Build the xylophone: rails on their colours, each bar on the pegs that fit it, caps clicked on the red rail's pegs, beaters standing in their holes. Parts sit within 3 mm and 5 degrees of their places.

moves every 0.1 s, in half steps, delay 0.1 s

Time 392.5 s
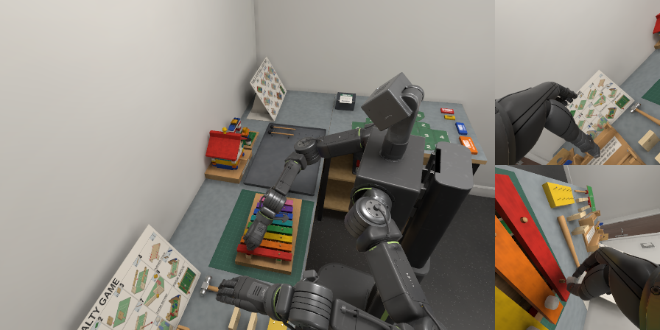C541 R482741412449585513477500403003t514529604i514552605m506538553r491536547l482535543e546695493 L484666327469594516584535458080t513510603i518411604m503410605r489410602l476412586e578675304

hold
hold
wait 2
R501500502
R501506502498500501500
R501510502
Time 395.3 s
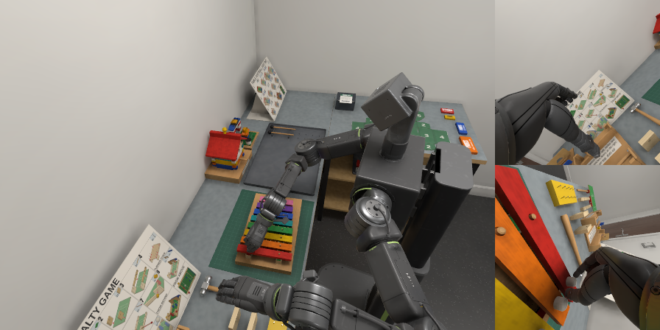C541 R483745412449585512477500403014t512520604i513555605m506538553r491536547l482535543e547697493 L484666327469594516584535458080t513510603i518411604m503410605r489410602l476412586e578675304

Ri501502500
Ri501502500
Ri501502500
Ri501502500
Ri501502500
hold
R501492502i502501500
R501480502
R501470502
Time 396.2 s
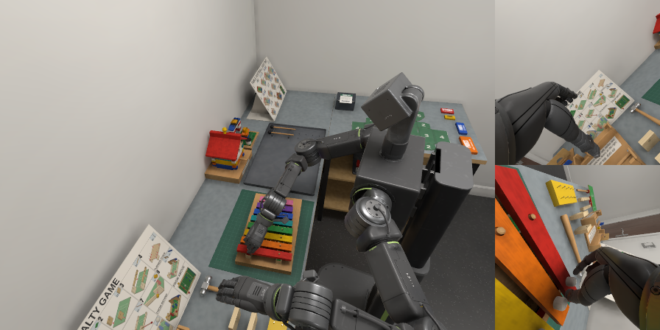C541 R482744412449585512477500403017t511519604i516559605m505538553r491536547l482535543e547697493 L484666327469594516584535458080t513510603i518411604m503410605r489410602l476412586e578675304

R503466500
R503472500
hold
R503492500
hold
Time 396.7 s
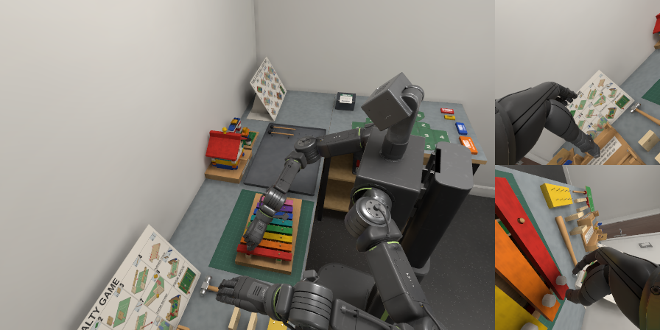C541 R482739412449585512476500403017t511519604i517560605m505538553r491536547l482535543e546694494 L484666327469594516584535458080t513510603i518411604m503410605r489410602l476412586e578675304

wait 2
Rt500499500i501502500
Rt500493502i501509502m500497509r500500501
Rt501485501i502518501m499505533l500500501
Rt501477500i502525499m499533550r500498505l500500502
Rt502480499m500547543r500497505l501498504
